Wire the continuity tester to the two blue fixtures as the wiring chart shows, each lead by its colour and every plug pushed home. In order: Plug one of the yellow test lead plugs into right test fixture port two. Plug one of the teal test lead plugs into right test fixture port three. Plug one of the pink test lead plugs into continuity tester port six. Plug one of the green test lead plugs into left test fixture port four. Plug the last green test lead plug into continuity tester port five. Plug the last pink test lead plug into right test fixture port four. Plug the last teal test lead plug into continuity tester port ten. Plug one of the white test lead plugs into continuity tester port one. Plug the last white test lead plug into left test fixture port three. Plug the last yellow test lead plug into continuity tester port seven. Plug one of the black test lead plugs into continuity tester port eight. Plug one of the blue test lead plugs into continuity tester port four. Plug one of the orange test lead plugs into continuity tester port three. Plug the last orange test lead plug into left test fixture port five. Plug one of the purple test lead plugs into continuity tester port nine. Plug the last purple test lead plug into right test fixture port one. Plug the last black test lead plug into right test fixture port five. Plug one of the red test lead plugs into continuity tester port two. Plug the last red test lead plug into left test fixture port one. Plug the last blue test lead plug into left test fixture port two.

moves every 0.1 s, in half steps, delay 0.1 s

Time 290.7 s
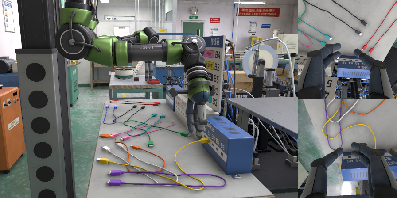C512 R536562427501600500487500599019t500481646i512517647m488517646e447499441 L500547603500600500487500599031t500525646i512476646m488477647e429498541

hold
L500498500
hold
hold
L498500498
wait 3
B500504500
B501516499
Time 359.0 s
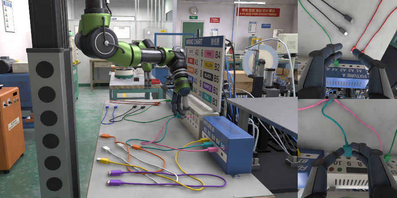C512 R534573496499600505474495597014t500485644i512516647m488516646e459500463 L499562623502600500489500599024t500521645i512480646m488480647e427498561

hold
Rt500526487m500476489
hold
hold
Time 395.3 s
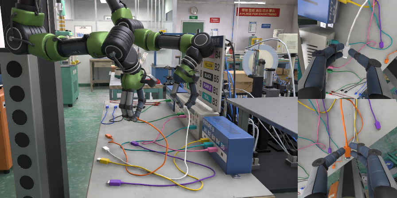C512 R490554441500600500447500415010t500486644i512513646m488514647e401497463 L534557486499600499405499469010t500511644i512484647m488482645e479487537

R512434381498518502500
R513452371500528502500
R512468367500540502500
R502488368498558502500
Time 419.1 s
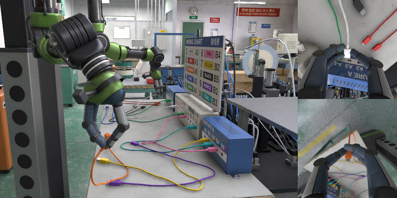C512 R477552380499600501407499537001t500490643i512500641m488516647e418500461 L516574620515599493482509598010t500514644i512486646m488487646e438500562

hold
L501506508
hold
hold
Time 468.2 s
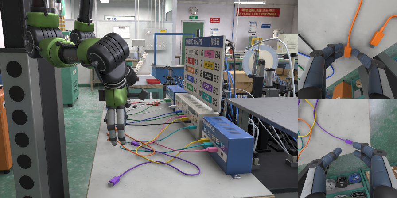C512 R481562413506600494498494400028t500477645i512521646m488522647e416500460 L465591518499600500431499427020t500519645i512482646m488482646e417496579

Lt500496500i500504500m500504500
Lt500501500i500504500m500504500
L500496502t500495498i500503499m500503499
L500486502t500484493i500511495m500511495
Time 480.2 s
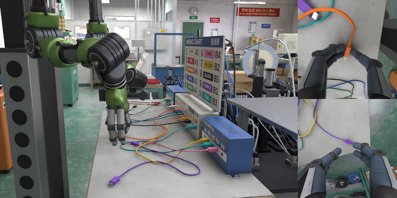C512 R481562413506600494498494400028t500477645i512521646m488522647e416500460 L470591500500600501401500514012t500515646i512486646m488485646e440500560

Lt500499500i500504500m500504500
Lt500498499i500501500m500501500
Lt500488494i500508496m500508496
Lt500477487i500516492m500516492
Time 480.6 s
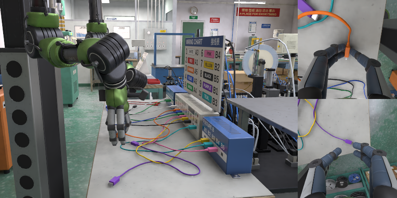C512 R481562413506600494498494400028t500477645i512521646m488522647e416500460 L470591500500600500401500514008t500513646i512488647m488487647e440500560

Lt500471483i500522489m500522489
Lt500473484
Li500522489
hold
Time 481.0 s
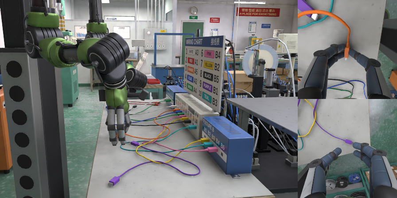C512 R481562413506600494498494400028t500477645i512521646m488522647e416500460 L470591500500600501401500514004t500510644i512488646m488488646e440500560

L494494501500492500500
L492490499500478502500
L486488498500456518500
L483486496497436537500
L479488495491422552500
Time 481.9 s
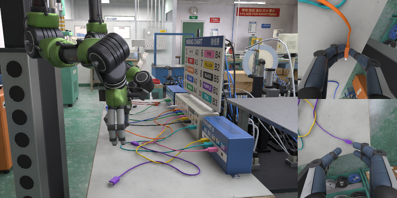C512 R481562413506600494498494400028t500477645i512521646m488522647e416500460 L465588498470595487413468463004t500510644i512488646m488488646e439500561

L478498485458412548500
L479498481453414541500t500475486m500522489
L481500478452416535500
L483502478455422524500
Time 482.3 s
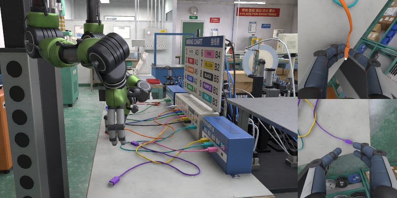C512 R481562413506600494498494400028t500477645i512521646m488522647e416500460 L461587495460578451451437440004t500510644i512488646m488488646e434500565

L485502480460430518500
L488504485467440511500
L492504489475452507500
L495502495484468504500
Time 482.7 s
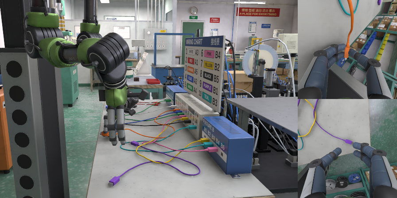C512 R481562413506600494498494400028t500477645i512521646m488522647e416500460 L459587490479557421486418445004t500510644i512489646m488488646e429500567

L498502498
hold
hold
hold
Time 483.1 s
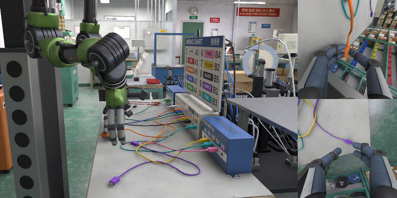C512 R481562413506600494498494400028t500477645i512521646m488522647e416500460 L459588489487553416493415447004t500510644i512489646m488488646e428499568

hold
Lt500481490i500518492m500517492
Lt500493497i500506498m500506498
L498498502500502500500t500501500i500499500m500499500
L499498506t500502500i500498500m500498500
L501500510t500503500i500497500m500497500
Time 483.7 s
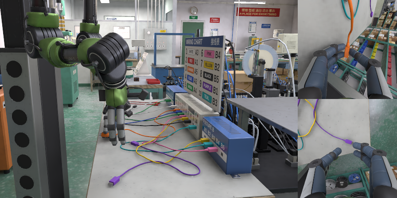C512 R481562413506600494498494400028t500477645i512521646m488522647e416500460 L459587489487553416493415448008t500512644i512487646m488486646e428499568

L500500516t500503500i500496500m500496500
L501500524t500507500i500495500m500494500
L502496532t500506501i500495500
L503490536t500505501m500495501
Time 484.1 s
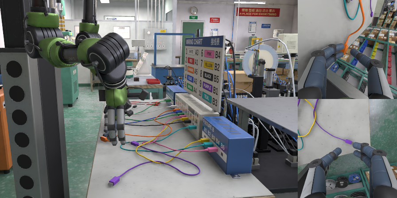C512 R481562413506600494498494400028t500477645i512521646m488522647e416500460 L459587492486553416492415448016t500517644i512483646m488483646e428499567

L505480538i500496501m500495501
L505466536m500497501
L504454528504500499500t500501500i500499500m500501500
L501454508524500497500m500501500
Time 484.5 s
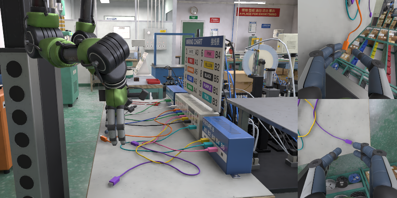C512 R481562413506600494498494400028t500477645i512521646m488522647e416500460 L460584498487553416492415448024t500520645i512480647m488478647e423499567

L496462488546500494500
L494470473565500491500
L495474464577500487500
L497480462581498487500
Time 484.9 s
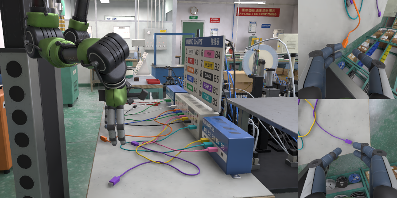C512 R481562413506600494498494400028t500477645i512521646m488522647e416500460 L460579497487573433490432427024t500521645i512480646m488479647e411495574

L501488460579498485500
L502494457573496484500
L502500453571496484500
L500506454569496485500
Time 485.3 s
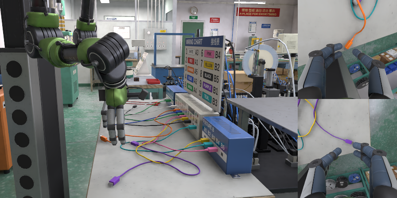C512 R481562413506600494498494400028t500477645i512521646m488522647e416500460 L459579492493596472485471405024t500521645i512479646m488479647e418495587

L499506464553496487500
L501504480533496491500
hold
hold
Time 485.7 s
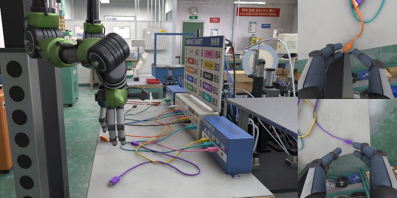C512 R481562413506600494498494400028t500477645i512521646m488522647e416500460 L460580487499600499486499401024t500521645i512479646m488479647e430498581

hold
hold
R499500508492492497500t500501500i500499500m500498500 L497486508498508502500t500502500i500498500m500498500
R498502518481480495500t500503499m500497499 L497472521497518506500t500503500
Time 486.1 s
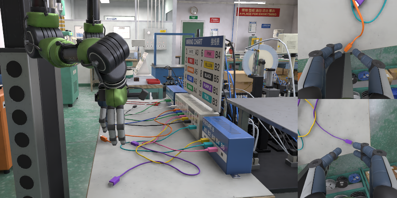C512 R481562413506600494498494400028t500477645i512521646m488522647e416500460 L460580487499600500486500401024t500521645i512479646m488479647e431498580

R498504531473458494500t500507498i500495499m500494498 L498466545497536508500i500498500m500498500
R497506541469436494500t500502500i500499500m500498500 L496470573495554509500
R497508549467418496500t500505499i500496499m500496499 L496480605493568509500
R495510553470406500500t500498501i500501501m500502501 L496490632489578510500
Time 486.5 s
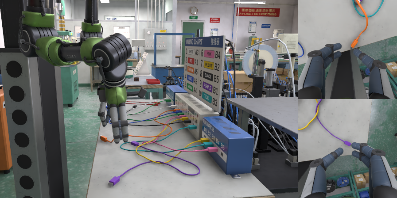C512 R481563417512598482521480404020t500481644i512519646m488518646e411499463 L459576495495600499466498406029t500524645i512477647m488477647e427497583

R495512553474400504500 L494494636485580508500
R497514553479396507500t500497501i500502501 L493498626483576508500
R497518553483394508500 L493498600481564509500
R499518553485394510500 L496500573483548508500
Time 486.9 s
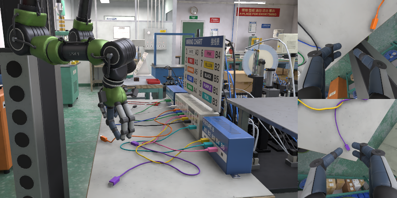C512 R481565426522595477568468434023t500480645i512519647m488520647e403498463 L459575516490599494431489429029t500524645i512477647m488477647e414495583

R500520557489394512500 L498500543487530506500
R500520559492394513500 L499502522
R500518563494394515500
R503514564494394517500
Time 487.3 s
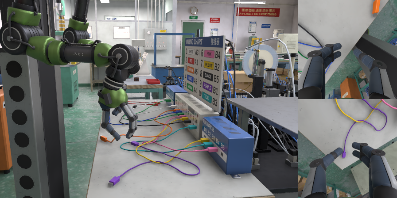C512 R481569435527595486594471485023t500479645i512519647m488520647e400497459 L458575522486598489420482442029t500524645i512477647m488477647e409494578

R503510566496394519500
R503508566497394521500
R501504568497394523500
R502500570497396523500
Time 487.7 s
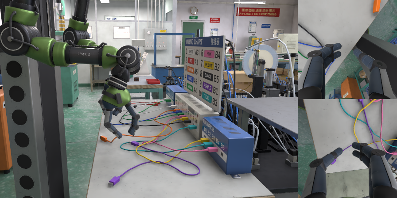C512 R482570447520598500586482548023t500479645i512519647m488520647e401498452 L458575523485598489420482443029t500524645i512477647m488477647e410494578

R500498573497396525500
R500496575498396527500
R498494575496398531500
R498496577497398535500
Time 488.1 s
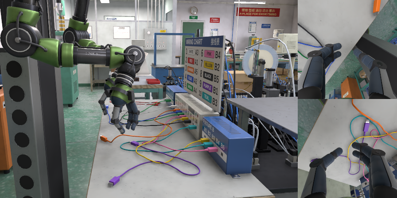C512 R482570459504600505548494588023t500479645i512519647m488520647e406499448 L458575523485598489420482443029t500524645i512477647m488477647e410494578

R501498579497400539500
R501504583496402543500
R501508583496408545500
R501514581496416545500
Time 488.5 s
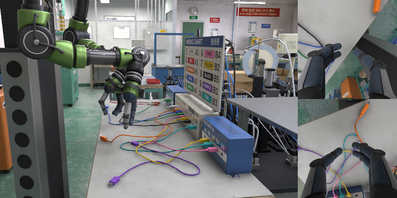C512 R481570470483599500502500600023t500479645i512519647m488520647e414500449 L458575523485598489420482443029t500524645i512477647m488477647e410494578

R497520565495434539500
R494524547494452531500
R494518527496470519500
hold
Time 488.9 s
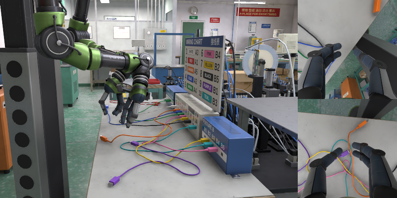C512 R481574480465593487467500594023t500479645i512519647m488520647e425500455 L459575523485598489420482443029t500524645i512477647m488477647e410494578

R497504505501494504500
hold
hold
hold
hold
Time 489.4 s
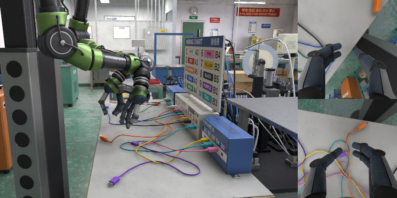C512 R480574481463592486462499593023t500479645i512519647m488520647e428500456 L459575523485598489420482443029t500524645i512477647m488477647e410494578

hold
R498498498
L498498498
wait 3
R492516497t500501500i500498500m500499500
R485532496t500505499i500495499m500496499
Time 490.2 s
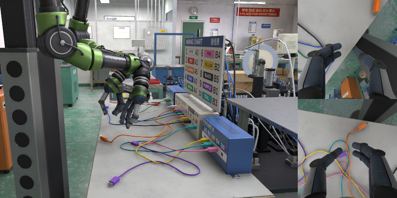C512 R480574481463592486463499593023t500479645i512519647m488520647e427500456 L458575523485598489420482443029t500524645i512477647m488477647e410494578

R481542493t500502500i500498500m500498500
R481542493t500506499i500496499m500495499
R485536494t500499501i500502501m500501501
R487528496i500502500
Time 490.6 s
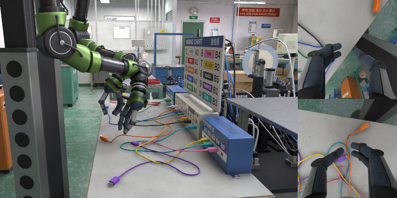C512 R478581480463592485462499593015t500484645i512516646m488516646e427500456 L458575523485598489420482443029t500524645i512477647m488477647e410494578

R492518497t500497501
Ri500501500m500501500
hold
hold
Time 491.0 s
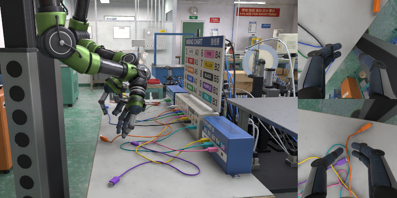C512 R477584479463592486463499593019t500481646i512518646m488518647e427500456 L458575523485598489420482443029t500524645i512477647m488477647e410494578

hold
Rt500506500i500495500m500495500
hold
Rt500506500i500495500m500495500
Rt500506500i500495500m500494500
Rt500506500i500495500m500494500
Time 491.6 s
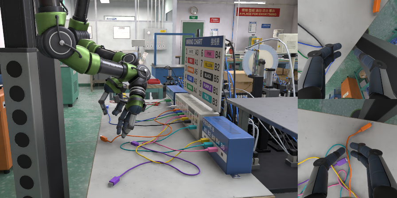C512 R477584479463592486463499593009t500487646i512513647m488513647e427500456 L458575523485598489420482443029t500524645i512477647m488477647e410494578

Rt500506500i500495500m500494500
Rt500506500i500495500m500494500
Rt500506500i500495500m500494500
Rt500507499i500494499m500492499
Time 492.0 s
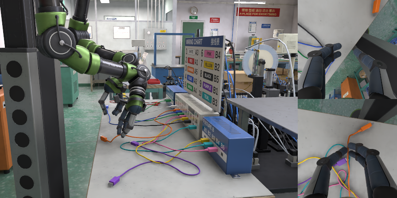C512 R477584479463592486463499593000t500492646i512509647m488509648e427500456 L458575523485598489420482443029t500524645i512477647m488477647e410494578

Rt500503498i500493499m500491498
Ri500492499m500495498
Rt500506498i500497499m500494498
Rt500517493i500490495m500487494
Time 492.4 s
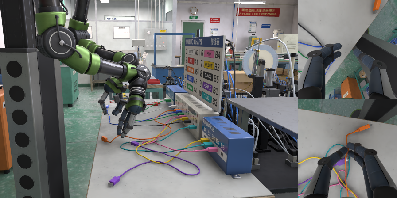C512 R477584479463592486463499593000t500492647i512506648m488507649e427500456 L458575523485598489420482443029t500524645i512477647m488477647e410494578

Rt500528485i500482490m500479489
Rt500534477i500476485m500472483
Rt500532478m500473484
Ri500478487
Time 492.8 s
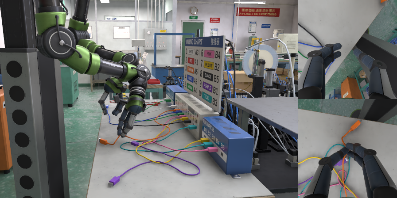C512 R477584479463592486463499593000t500496646i512504646m488506648e427500456 L458575523485598489420482443029t500524645i512477647m488477647e410494578

hold
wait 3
Rm500475486
R498494500
R498488500
